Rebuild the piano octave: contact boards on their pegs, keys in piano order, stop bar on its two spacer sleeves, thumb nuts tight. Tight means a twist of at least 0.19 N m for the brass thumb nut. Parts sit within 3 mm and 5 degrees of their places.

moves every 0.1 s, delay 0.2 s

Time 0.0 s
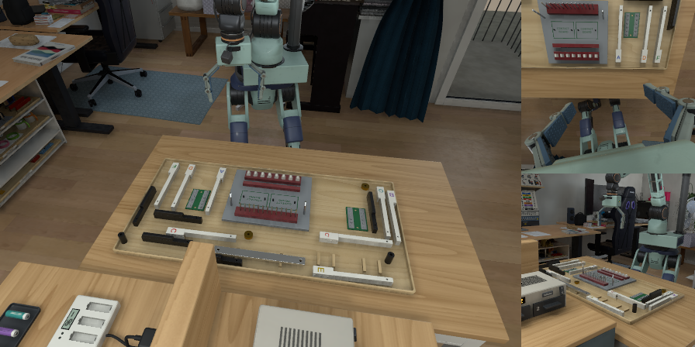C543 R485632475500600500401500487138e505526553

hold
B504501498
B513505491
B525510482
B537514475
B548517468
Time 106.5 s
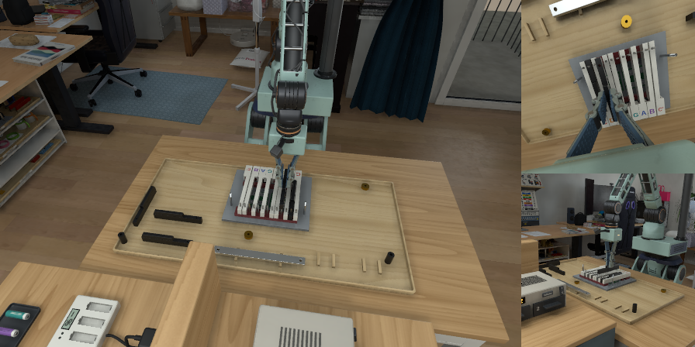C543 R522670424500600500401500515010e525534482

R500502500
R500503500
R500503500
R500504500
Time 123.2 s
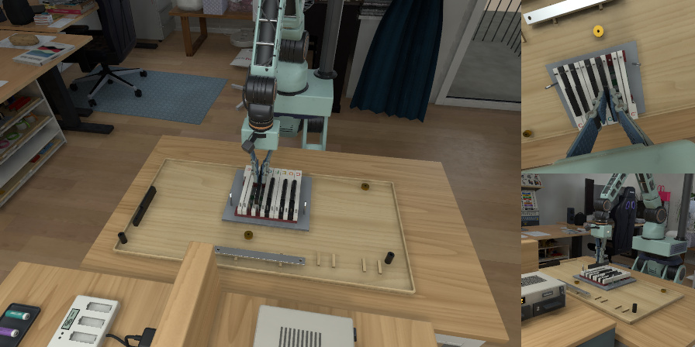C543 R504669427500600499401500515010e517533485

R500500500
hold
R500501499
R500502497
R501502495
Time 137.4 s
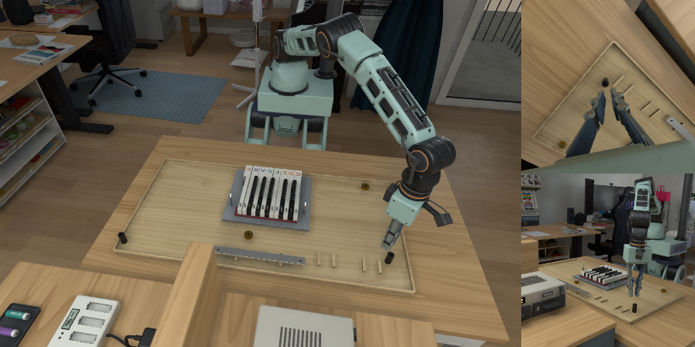C543 R588676374499600501435500424015e551575448

hold
hold
hold
R500500500
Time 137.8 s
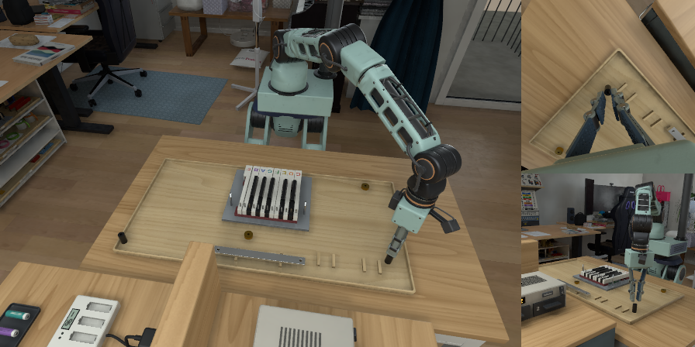C543 R590679372500600500437500422015e553581447

R500500500500500500515
hold
hold
hold
hold
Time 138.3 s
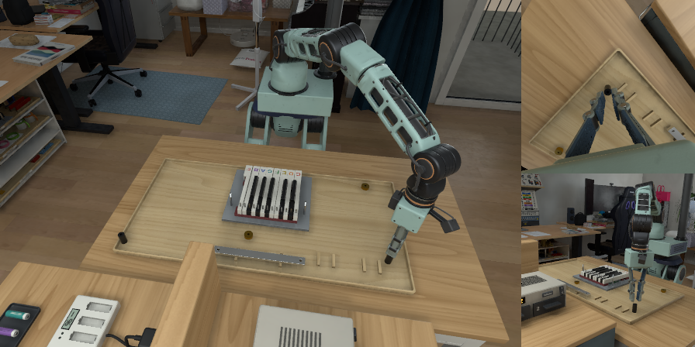C543 R590679372500600500437500422027e553580447

R500503500
R501507501
R501512501
R500516500
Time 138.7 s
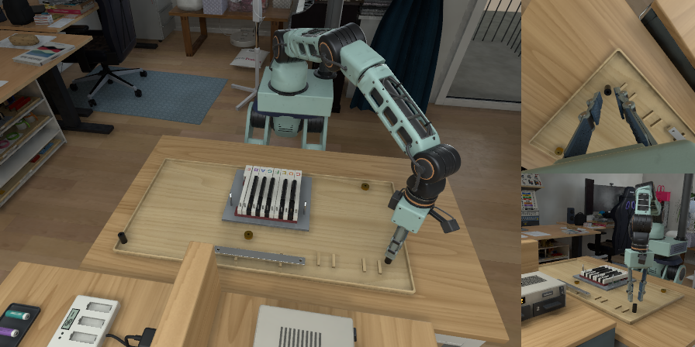C543 R590679372500600500437500422030e553580447

R500515500
R500510500
R500505500
hold
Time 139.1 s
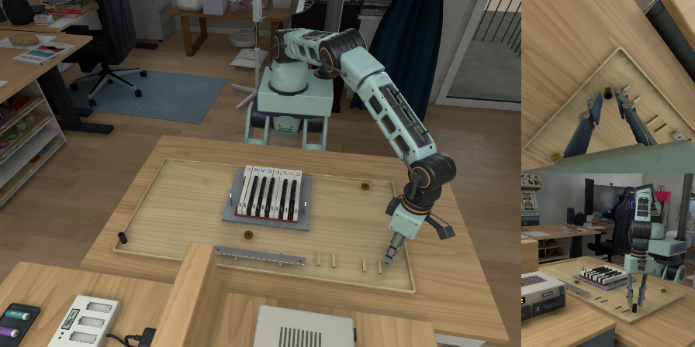C543 R590685372500600500437500422030e553583446

hold
hold
R500500500500500500470
hold
hold
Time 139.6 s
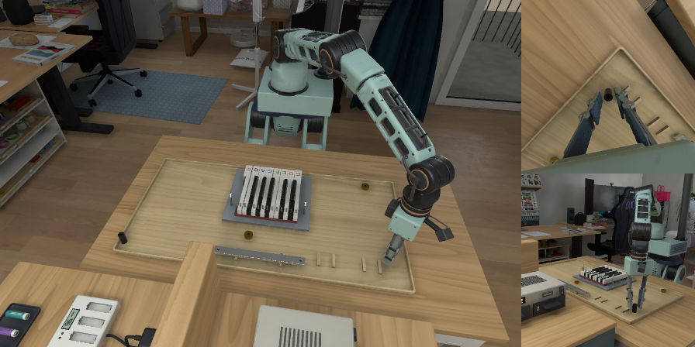C543 R590686372500600500437500422029e553584446

hold
hold
hold
R500498501
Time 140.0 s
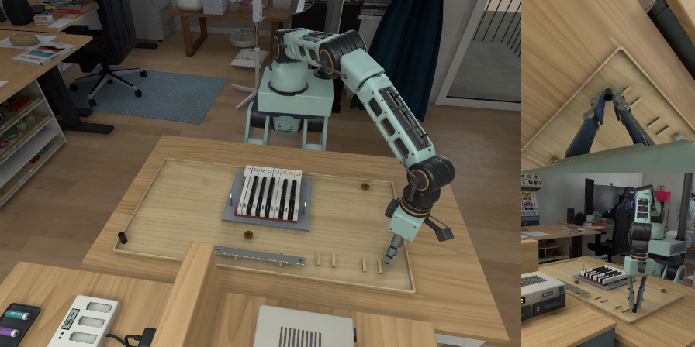C543 R590686372500600500437500422017e553584446

R498493502
R492484505500498500500
R480471514500494500500
R466463525500491500500
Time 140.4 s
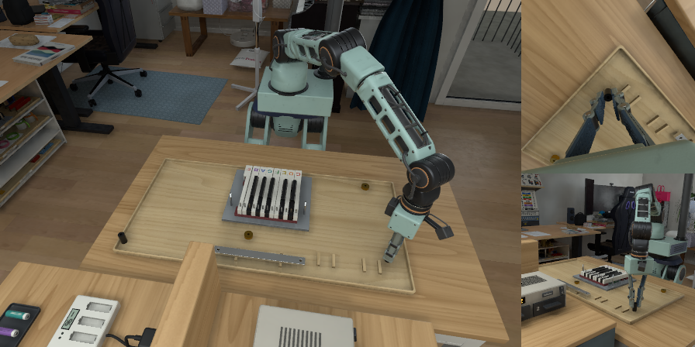C543 R590684373500600500438500422017e553583446

R455461534501488500500e460443525
R448468540501485500500
R446482541502484500500
R445493542502484500500
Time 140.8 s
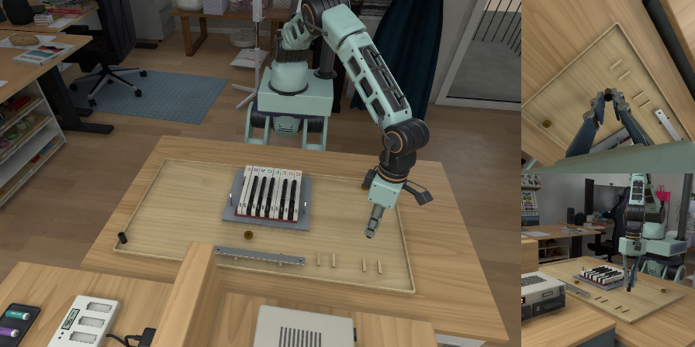C543 R574669384500600498450499413017e541562454

R446499541502485501500
R448501539502485501500
R454502535501487500500
R466502525501490500500
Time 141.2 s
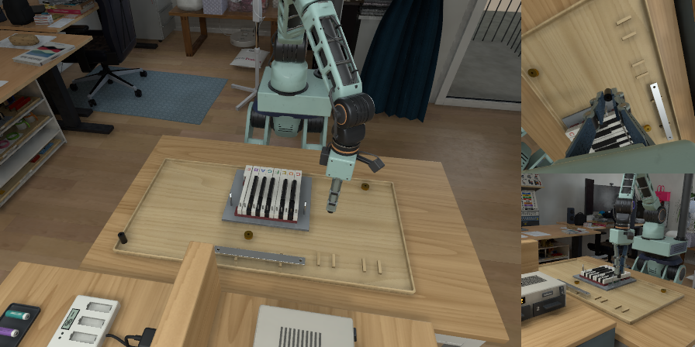C543 R550666402500600499472499404017e525545467

R481503514
R492503506501498501500
R498502501
hold
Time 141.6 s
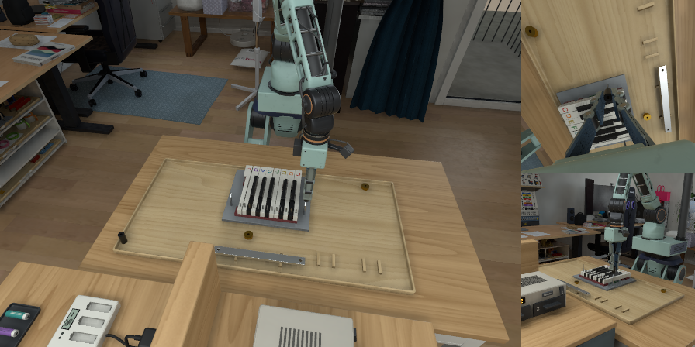C543 R537667411501600499484499401017e517539475

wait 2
R500501500
R500503499
R500504499
R500504500
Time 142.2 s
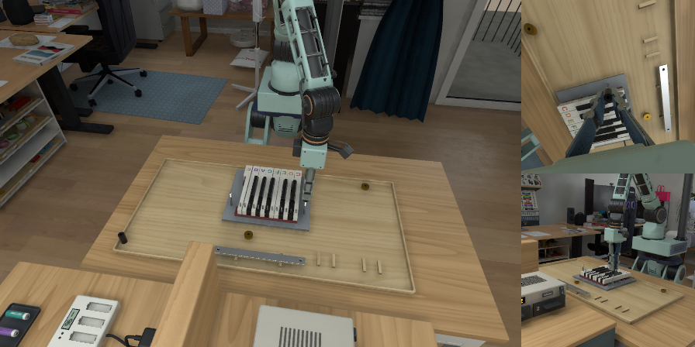C543 R537668411500600500484500401017e517540474

R500503500
R500503500
R500504500
R500505500
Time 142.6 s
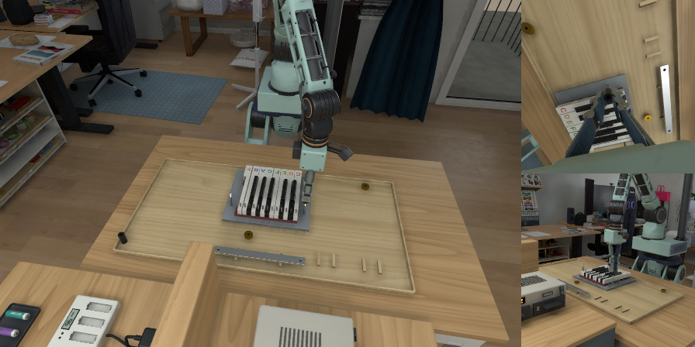C543 R537669411500600500484500401017e517540473

R500506500
R500506500
R500506500
R500506500
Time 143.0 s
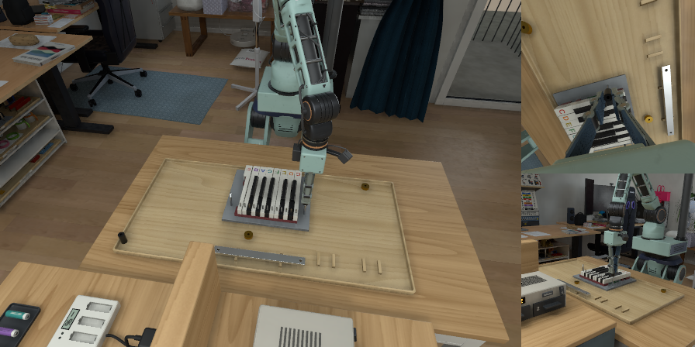C543 R537671411500600500484500401017e517541472

R500504500
R500502500
hold
hold
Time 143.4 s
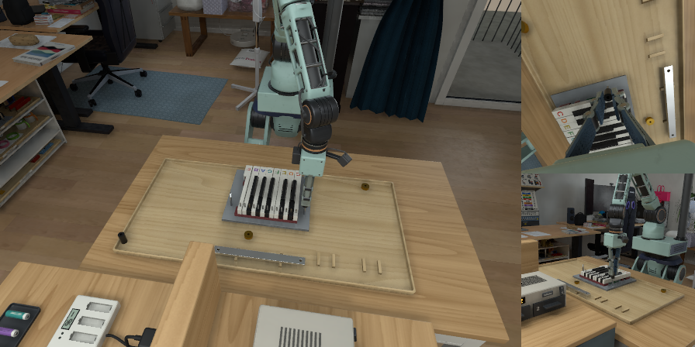C543 R537673411500600500484500401017e517542471

R500507500
R500515500
R500519500
R500517500
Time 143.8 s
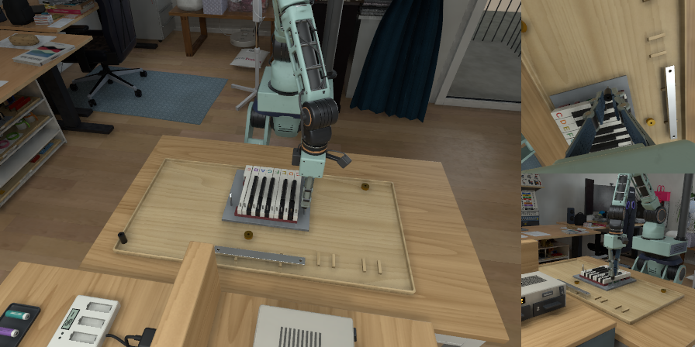C543 R537676411500600500484500401017e517543470

R500512500500499500500
R500507500
R500504500500500500500
R500502500
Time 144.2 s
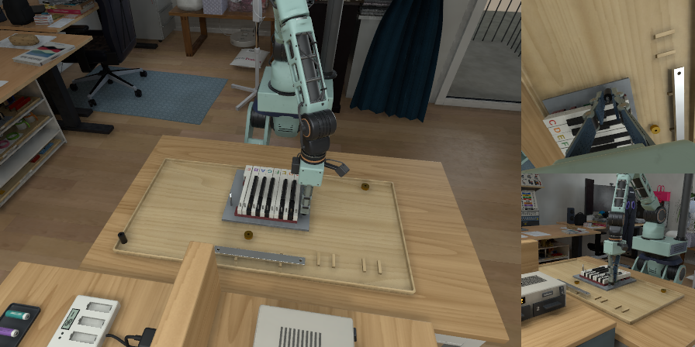C543 R537682411500600500485500401017e517546466

hold
hold
R500500500500500500510
R500500500500500500505
hold
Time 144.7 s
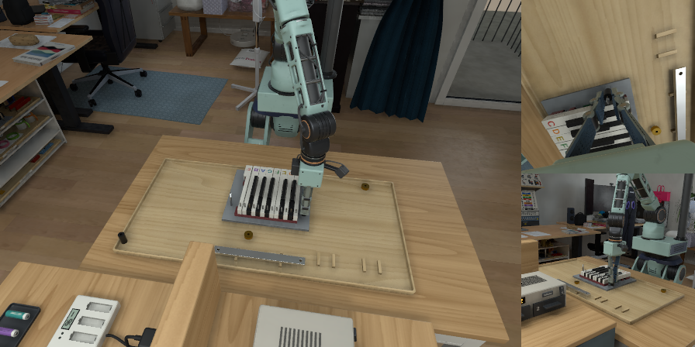C543 R537683411500600500485500401017e517547466

hold
R500498500
R500495500
R500486500
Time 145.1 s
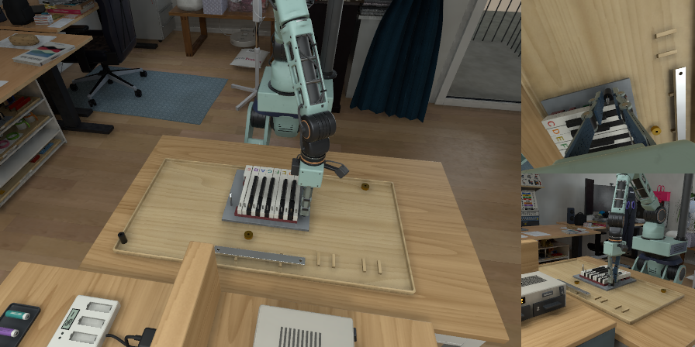C543 R537683411500600500485500401022e517547466

R500475500
R500468501
R500466500
R500472500
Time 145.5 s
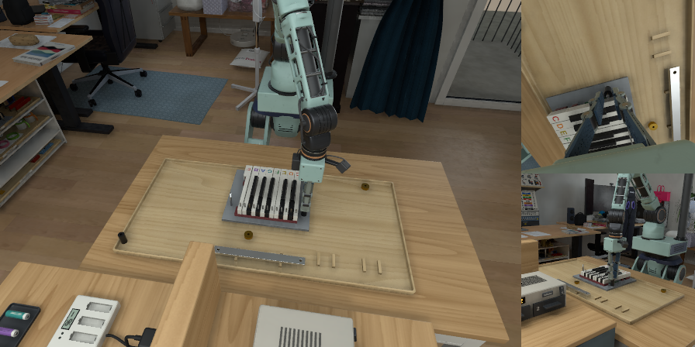C543 R537677411500600500485500401022e517544469

R500482500
R500492500
hold
hold
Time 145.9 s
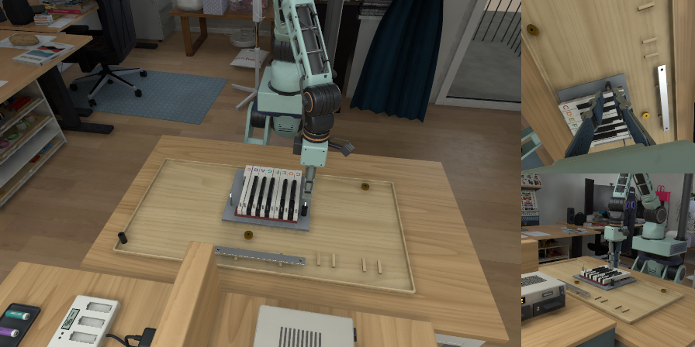C543 R537665411500600500485500401022e517539476

hold
B500498500
B500494500
B499488500
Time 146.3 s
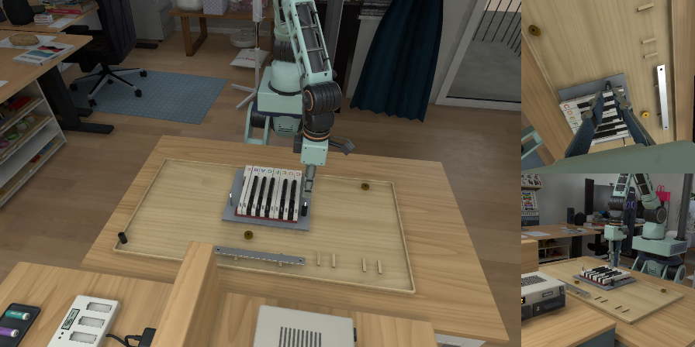C543 R537664411500600500485500401022e517538476

B498481500
B498475500
B498471500
B498468500
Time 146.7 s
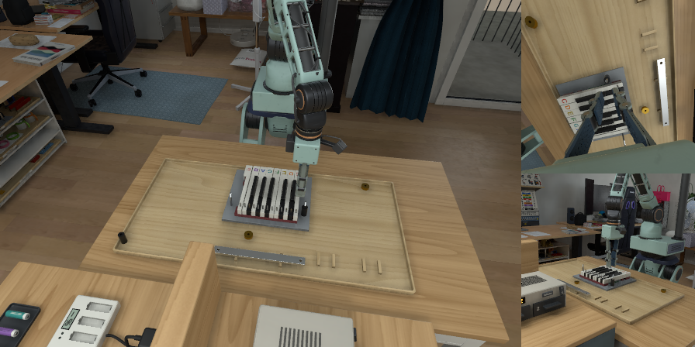C543 R530664413500600500485500401022e509538478

B498466500
B497466499
B497467499
B498470500
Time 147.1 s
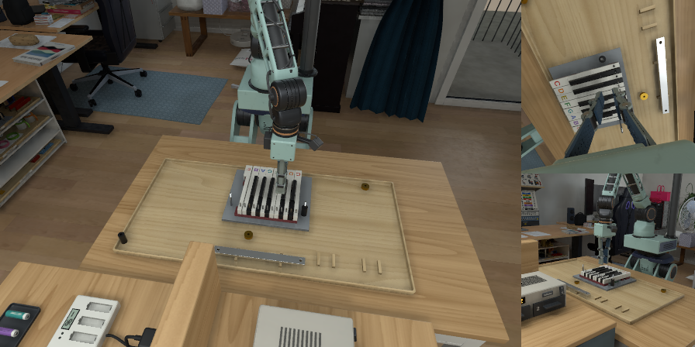C543 R515664416500600500485500401022e495538481

B498473500
B498477500
B499482500
B500489500
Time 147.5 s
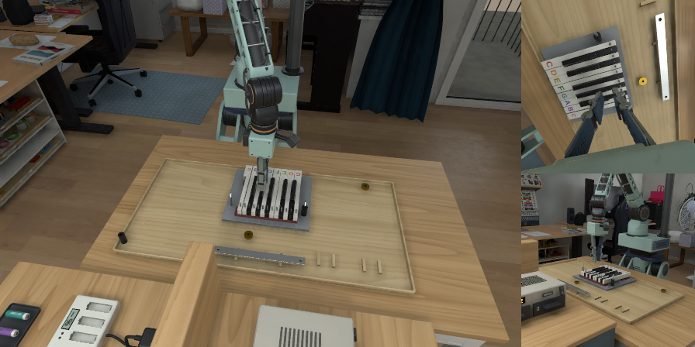C543 R504664418500600500485500401022e486538483

hold
hold
hold
R497500499500502500508 B500499500
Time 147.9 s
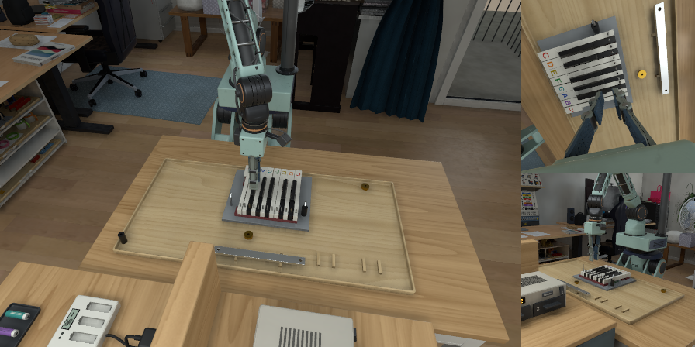C543 R500664419500600500485500401022e480538484

R490500497500505500500
R475500492500513500500
R460500487500522500500
R447500483500528500500
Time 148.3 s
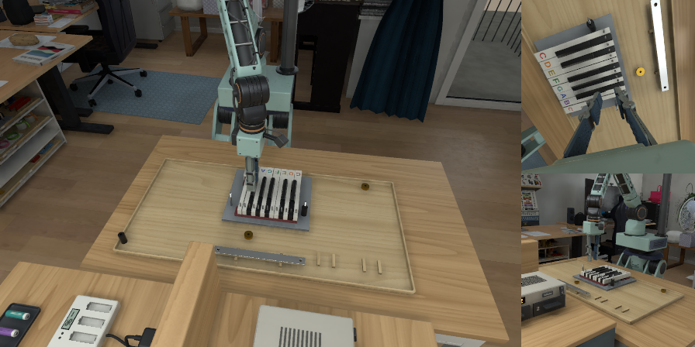C543 R497664418500600500479500402030e480539484

R440500481500532500500
R436500480500534500500
R438500480500534500500
R437500479500535501500
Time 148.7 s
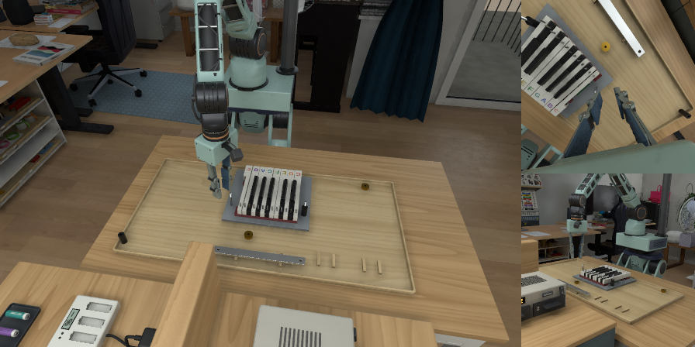C543 R470664409501600501434501425030e471543480

R436500479499535501500
R436500479499534501500
R437501480499533501500
R438506479500533501500
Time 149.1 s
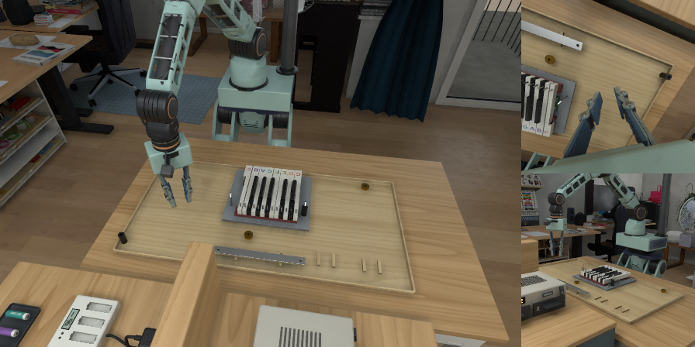C543 R446664400501600500407501462030e466550476

R439513479500533500500
R444525481499530501500
R451533484499526501500
R471528490499516501500
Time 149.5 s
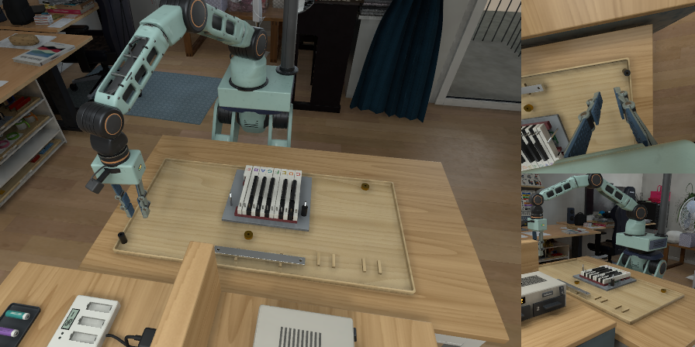C543 R416670390501600501401501517030e453573464

R486517495499507501500
R495506497499503501500
hold
hold
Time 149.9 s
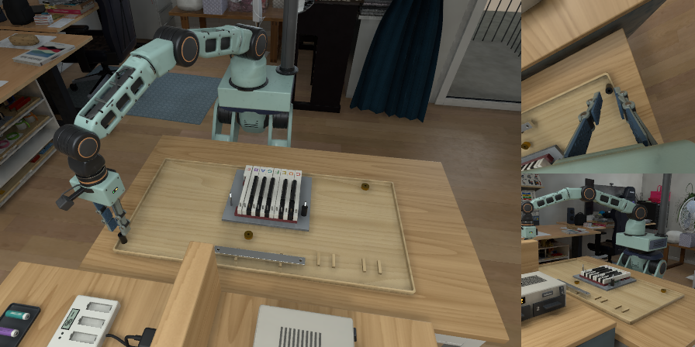C543 R408678388501600501405501532030e449586461

hold
hold
R500505500
R499510501500499501500
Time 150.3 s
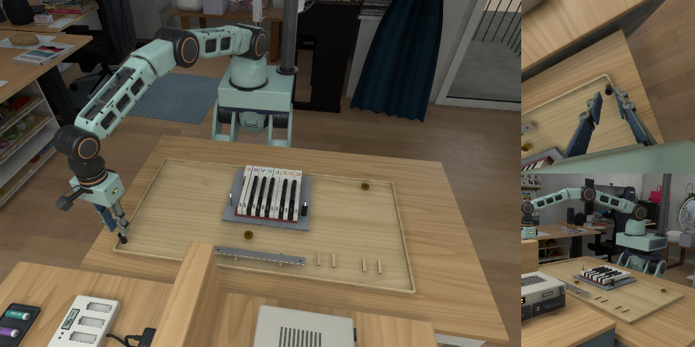C543 R408678387501600500406501533030e449586461

R499515501
R500515500
R500513500
R500509500
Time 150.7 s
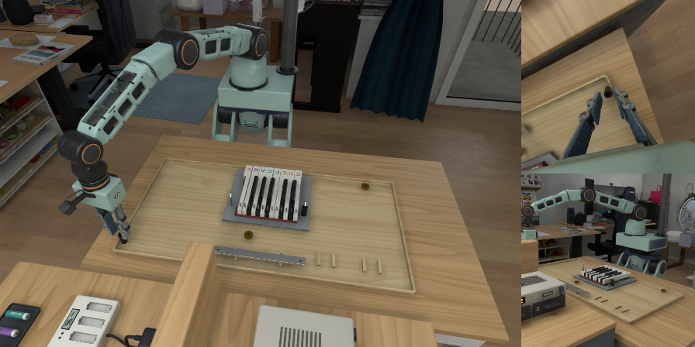C543 R408683388500600501405500532030e449587461

hold
hold
hold
R500500500500500500470
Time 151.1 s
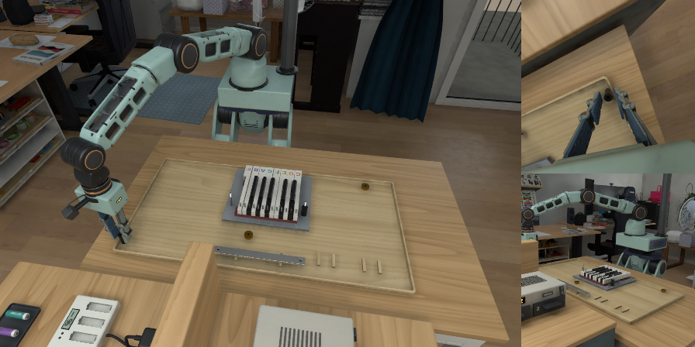C543 R407686388500600500405500532030e449589460

hold
hold
hold
hold
hold
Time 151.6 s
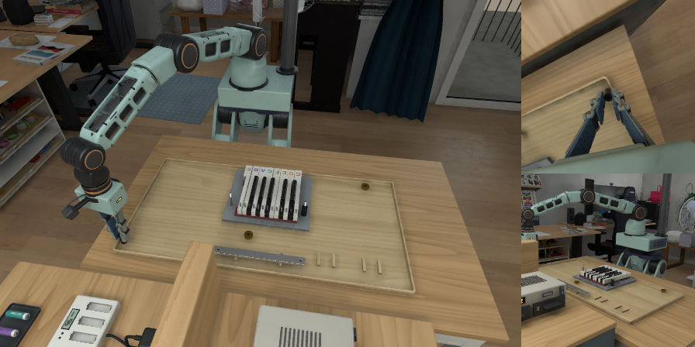C543 R407686388500600500405500532016e449589460

hold
R502495501500501500500
R507487503500504500500
R521473508499511500500
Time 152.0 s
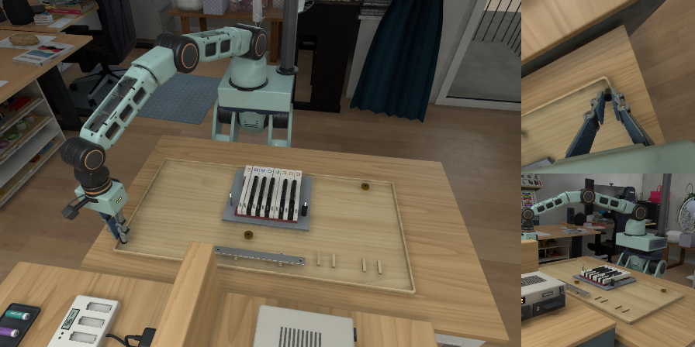C543 R407686388500600500405500532016e449589460

R536463515500519500500
R549460521500527500500
R558466525501532499500
R562479527501533499500
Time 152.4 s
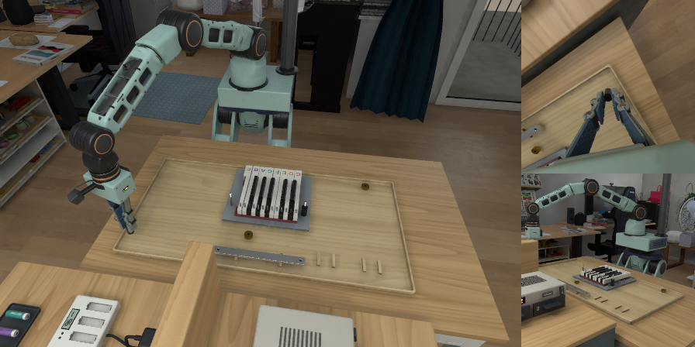C543 R416676391500600499412500547016e455573464

R562491527501533499500
R562499526501533499500
R562500526501534499500
R562500526501534500500
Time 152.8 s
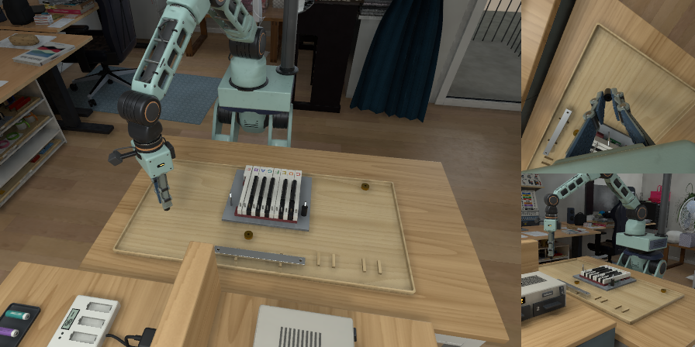C543 R442666403500600499444501583016e473550472

R559500525501532500500
R554502522501529499500
R542503517501523499500
R525504510501515499500
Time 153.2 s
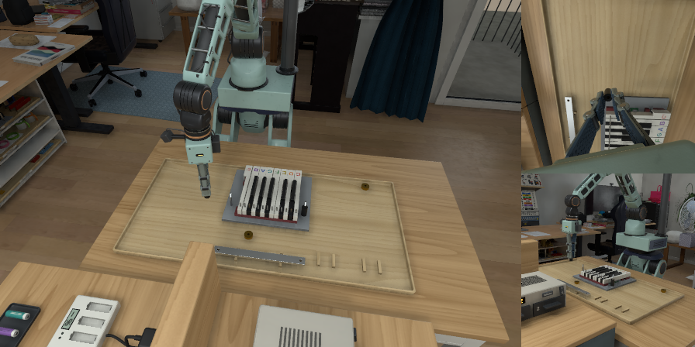C543 R472666416500600499496501600016e493539482

R512504506501507500500
R503502502
R501501500
R500500500500500499500
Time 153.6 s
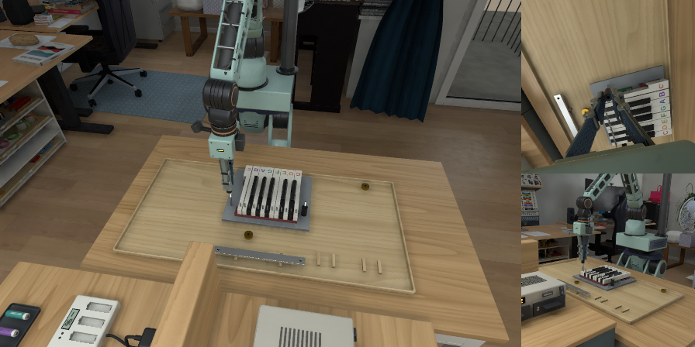C543 R481667420500600500515500599016e497538483

R500500500
hold
hold
hold
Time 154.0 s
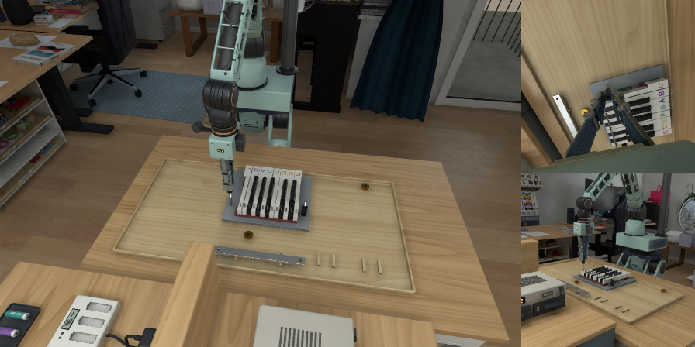C543 R481668420501600500515500599016e497538483

R500501499
R501502498
R501502498
R501501499
R501501500
